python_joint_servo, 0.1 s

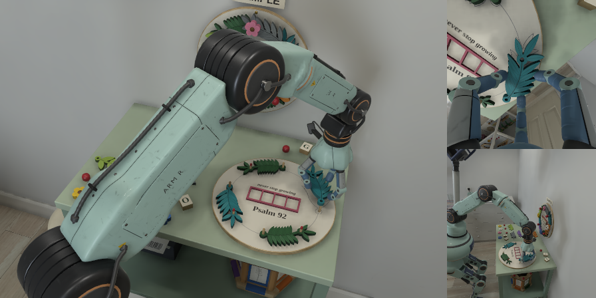R joints 33 42 77 6 53 43, 482 -325 58, 0 -1 -100, 20 -98 1, 52, tips 0 -35 146, 29 17 146, -30 17 146. Torso joints 231. Base. Camera -280 -272 812, 72 19 -67, 29 -96 4
arm.servo_j([0.571, 0.727, 1.346, 0.107, 0.927, 0.744])
arm.gripper.move(0.052)
arm.move_thumb(0.000, -0.035, 0.146)
arm.move_index(0.029, 0.017, 0.146)
arm.move_middle(-0.030, 0.017, 0.146)
torso.move(0.231)
base.move(0.000, 0.000, 0.000)

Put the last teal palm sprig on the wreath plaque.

arm.servo_j([0.572, 0.735, 1.336, 0.107, 0.929, 0.718])
arm.gripper.move(0.037)
arm.move_thumb(0.000, -0.027, 0.145)
arm.move_index(0.022, 0.012, 0.145)
arm.move_middle(-0.021, 0.011, 0.144)
